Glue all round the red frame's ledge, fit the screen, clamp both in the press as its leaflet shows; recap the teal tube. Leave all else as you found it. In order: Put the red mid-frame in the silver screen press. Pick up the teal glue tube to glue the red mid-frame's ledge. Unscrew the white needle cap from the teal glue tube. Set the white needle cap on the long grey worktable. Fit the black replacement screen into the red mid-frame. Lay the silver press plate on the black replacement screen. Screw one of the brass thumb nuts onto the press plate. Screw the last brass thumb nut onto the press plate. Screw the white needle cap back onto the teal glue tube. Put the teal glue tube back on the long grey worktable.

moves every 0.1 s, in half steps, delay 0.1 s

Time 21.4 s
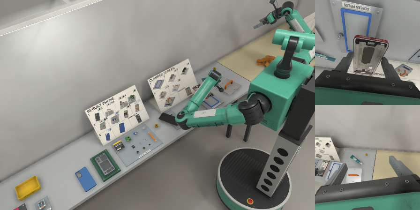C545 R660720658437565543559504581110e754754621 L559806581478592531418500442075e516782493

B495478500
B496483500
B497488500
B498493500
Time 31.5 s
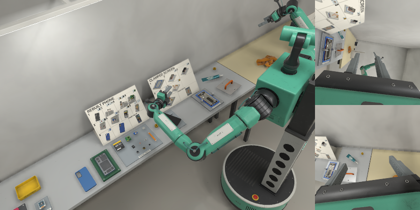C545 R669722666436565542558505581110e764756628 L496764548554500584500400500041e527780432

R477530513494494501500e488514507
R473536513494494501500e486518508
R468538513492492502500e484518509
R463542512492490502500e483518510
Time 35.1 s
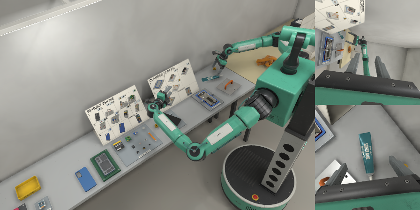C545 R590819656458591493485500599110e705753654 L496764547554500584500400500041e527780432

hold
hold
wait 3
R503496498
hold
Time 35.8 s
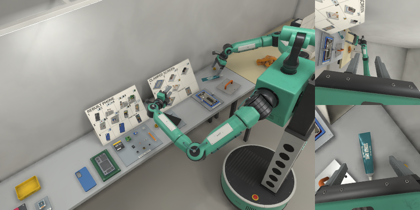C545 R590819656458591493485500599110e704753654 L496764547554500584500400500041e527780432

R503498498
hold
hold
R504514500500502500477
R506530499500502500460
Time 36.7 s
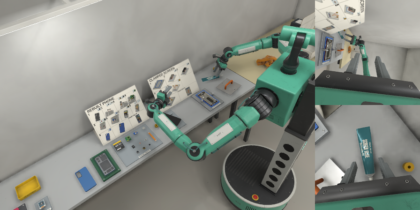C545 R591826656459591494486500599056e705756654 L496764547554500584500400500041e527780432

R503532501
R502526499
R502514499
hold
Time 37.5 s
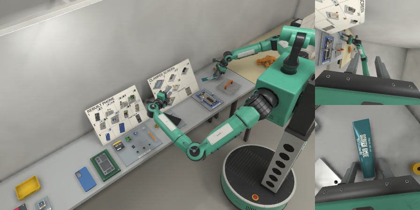C545 R592836656459591495487500599049e704760653 L496764547554500584500400500041e527780432

hold
R502498499500500500493
hold
R502498499500500500493
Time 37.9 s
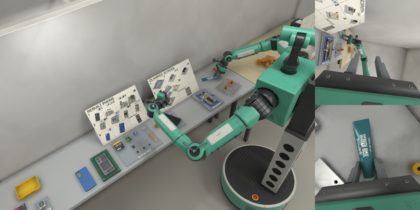C545 R592836656459591495487500599035e704760653 L496764547554500584500400500041e527780432

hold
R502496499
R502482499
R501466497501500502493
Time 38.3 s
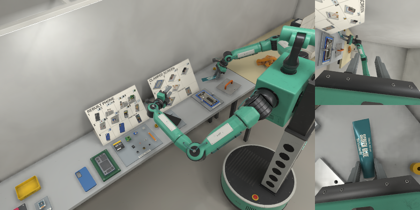C545 R592835656459591495487500599034e704760653 L496764547554500584500400500041e527780432

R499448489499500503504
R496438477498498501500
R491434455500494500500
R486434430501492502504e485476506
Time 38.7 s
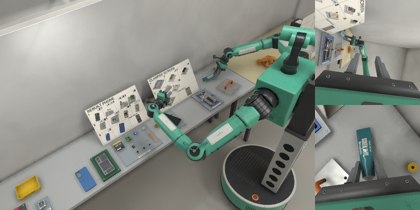C545 R591826653458591494486500599035e705757654 L496764547554500584500400500041e527780432

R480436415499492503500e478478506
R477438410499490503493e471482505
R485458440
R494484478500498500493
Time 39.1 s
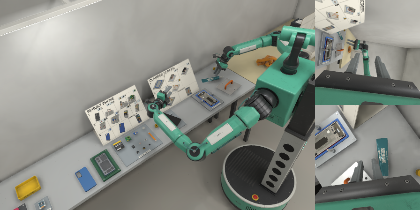C545 R586811635457590492479499598022e702752655 L496764547554500584500400500041e527780432

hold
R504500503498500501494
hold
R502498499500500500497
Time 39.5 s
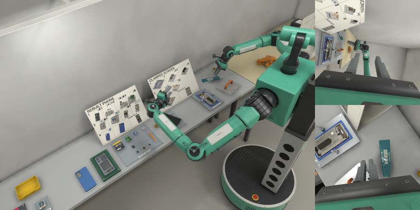C545 R586811634457590491479500598008e700751655 L496764547554500584500400500041e527780432

R502498499
hold
R502498499500500500525
R505504509500502500500
R509512525500504500540
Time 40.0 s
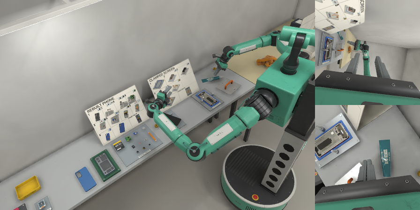C545 R586810634457590491479500598000e700751655 L496764547554500584500400500041e527780432

R518528548500510500534
R524542571499514498500
R525542573501514497500
R520530555502510499500
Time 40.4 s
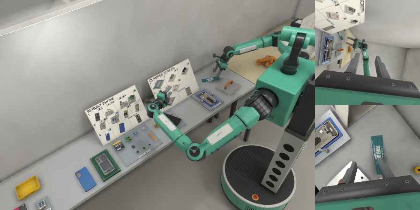C545 R588815641457590493484500599056e704753654 L495764547554500584500400500041e527780432

R512516530500506500500
hold
hold
hold
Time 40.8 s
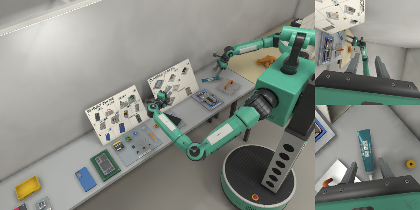C545 R591821652458591496491500600056e706754654 L496764547554500584500400500041e527780432

hold
R502512499
R502526499
R501536497
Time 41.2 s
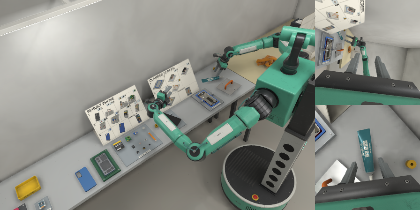C545 R591822652458591496491500600056e706755654 L496764547554500584500400500041e527780432

R501540497
R502540499
R502534499
R503528498e490508499
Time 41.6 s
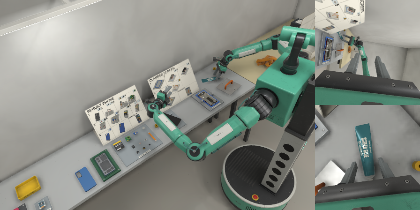C545 R591831651458591496491500600056e705759653 L496764547554500584500400500041e527780432

R503522501
hold
R502502499
hold
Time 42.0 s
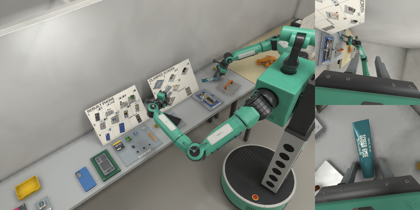C545 R591835652458591496491500600056e704760653 L496764547554500584500400500041e527780432

hold
R502500499500500500493
hold
R502498499500500500493
hold
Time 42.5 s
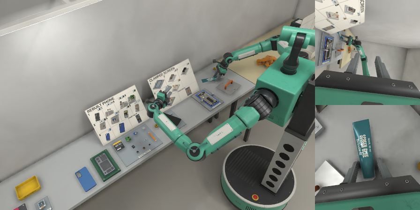C545 R591836651458591496491500600042e704760653 L496764547554500584500400500041e527780432

R502498499500500500493
hold
R502498499500500500493
hold
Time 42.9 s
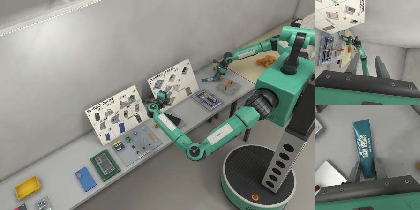C545 R591835651458591496491500600034e704760653 L496764547554500584500400500041e527780432

R502498499500500500493
R502498499500500500504
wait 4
R502484499
R502468499
R502456495
R499450487501498502500
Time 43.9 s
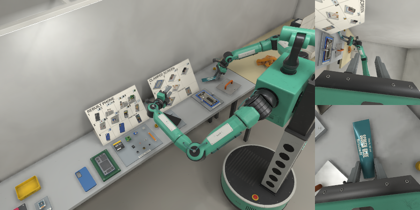C545 R591832651458591496491500600034e704759653 L496764548554500584500400500041e527780432

R494444469501496502500
R489440451501494502500
R483438429499492503500
R480436415499490503500e471480505
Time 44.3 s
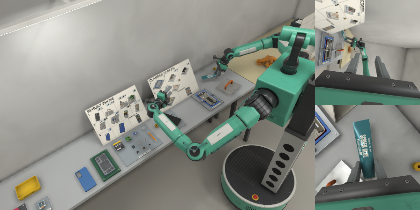C545 R590821645457590495488500599034e704755654 L496764547554500584500400500041e527780432

R475436411499488503500e462478505
R472436410498488501500
R468436410499490503500
R464436412499488503500
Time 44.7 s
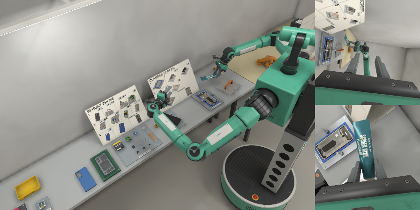C545 R584808627457590491480500598034e697751655 L496764547554500584500400500041e527780432

R459438415497488504500
R456438417497488504500
R451440417499488503500e419476490
R449442418499488503500e417472487
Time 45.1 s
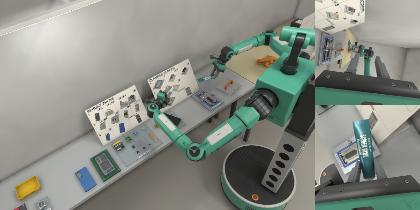C545 R576797610456589488473500596034e683748655 L496764547554500584500400500041e527780432

R444442421499488503500
R439444424497488504500
R436446426497488504500
R431448431498488505500
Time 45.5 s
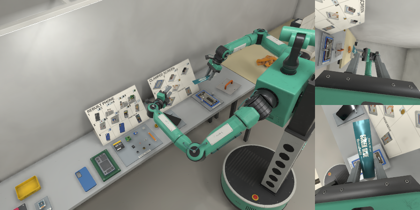C545 R562783591456588482463500593034e664742651 L495764547554500584500400500041e527780432

R428450433500488504500
R425452436499488503500
R422452438497488504500
R425458444497490504500
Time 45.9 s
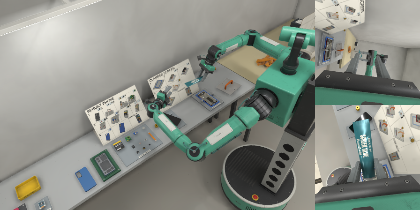C545 R546773577456587478455500589034e645737642 L495764547554500584500400500041e527780432

R442468459499492503500
R463478475499494503500
R485488490
hold
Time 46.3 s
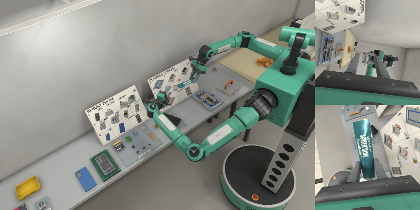C545 R532766567457586474449500586034e632734633 L495764547554500584500400500041e527780432

hold
R504498500
hold
hold
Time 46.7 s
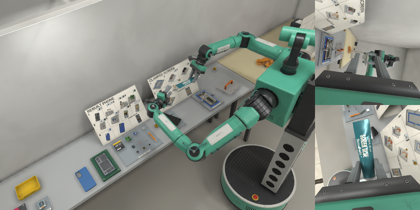C545 R532766567456586474449500586034e632734632 L496764547554500584500400500041e527780432

L515496506e503514510
L528494514e510526513
L542496522e514534517
L549494525e514536517
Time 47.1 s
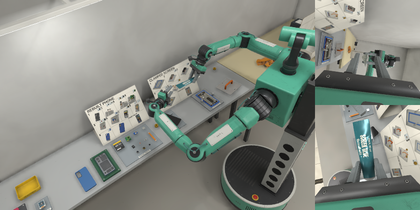C545 R532766567456586474449500586034e632734632 L498764549554500584500400500041e528782432

L552496528e512528514
L553498530
L553498530
L551498526
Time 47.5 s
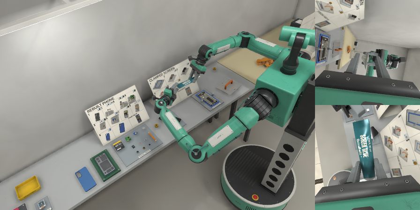C545 R532766567456586474449500586034e632734632 L508764555554500584500400500041e530788434

L542496522
L532498516
L519498510
hold
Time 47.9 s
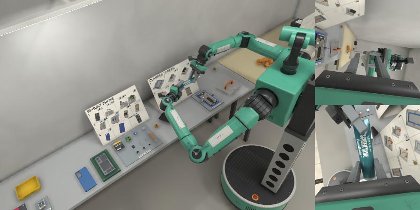C545 R532766567456586474449500586034e632734632 L516763559554500584500400500041e531790435

hold
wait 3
L505498502
hold
hold
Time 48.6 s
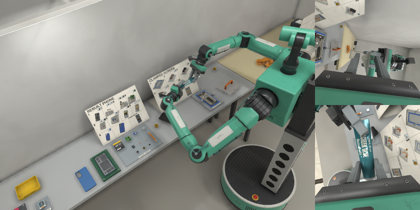C545 R532766567456586474449500586034e632734632 L517764560554500584500400500041e531790436

hold
L504498500498500501493
hold
L503496501501500502493
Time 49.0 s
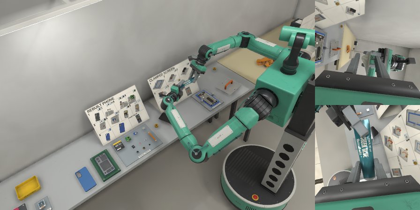C545 R532766567456586474449500586034e632734632 L518764560554500584500400500034e531790435

hold
L502498499500500500493
hold
L504498500500500500493
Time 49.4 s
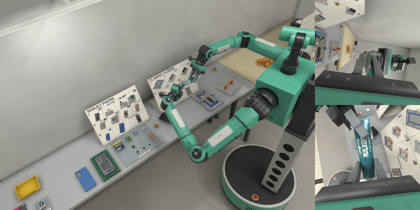C545 R532766567456586474449500586034e632734632 L518764560554500584501400500020e531790436

hold
L504498500500500500495
hold
hold
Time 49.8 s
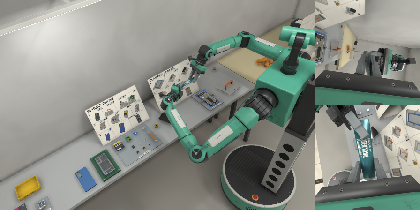C545 R532766567456586474449500586034e632734632 L518764560554500584501400500011e531790436

hold
L504496500500500500496
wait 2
L503498501
hold
R503498501501500502520
hold
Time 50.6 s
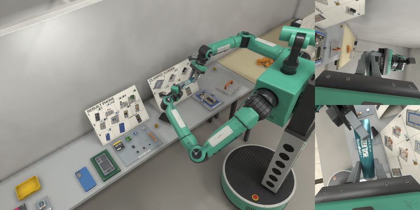C545 R532766567456586474449500586035e632734632 L518764560554500584500400500011e531790436

R503498498500500500500
R503498498
L504496500500500500497
hold
L502498499500500500497
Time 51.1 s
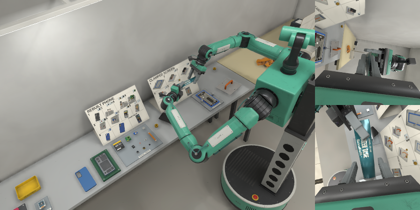C545 R532766567456586474449500586054e632734632 L518764560554500584500400500010e531790436

L502498499500500500497
L504496500500500500497
L504496500500500500497
L503498501500500500497
